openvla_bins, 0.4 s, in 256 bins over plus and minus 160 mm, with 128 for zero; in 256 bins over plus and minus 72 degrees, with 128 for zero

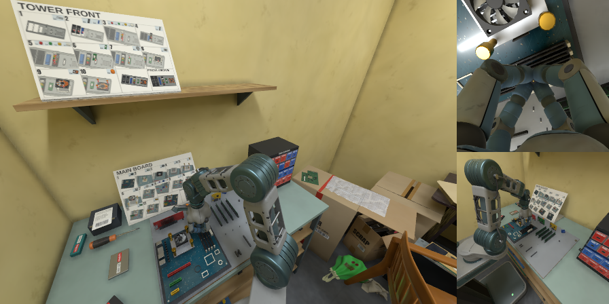R -130 356 714, 0 87 49, 64 -37 67, 5, tips 0 -11 156, 12 0 157, 0 13 157, -12 0 157. Base. Camera 739, 0 -88 -48

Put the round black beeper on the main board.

179 164 79 128 128 128 0 128 128 128 128 128 128 128 128 128 128 128 128 128 128 128
